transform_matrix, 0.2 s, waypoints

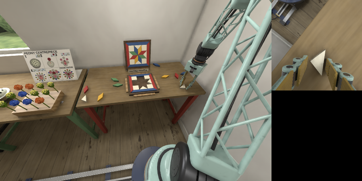R 605 -349 43, 0 0 -100, 86 51 0, 51. Base. Camera 58 199 652, 66 -9 -75, -13 -99 0
matrix: -0.515 0.857 -0.002 0.605 0.857 0.515 0.002 -0.349 0.003 -0.001 -1.000 0.043; gripper: 0.051
base: 0.000 0.000 0.000

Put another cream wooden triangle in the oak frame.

matrix: -0.514 0.858 0.000 0.605 0.858 0.514 0.001 -0.349 0.000 0.000 -1.000 0.037
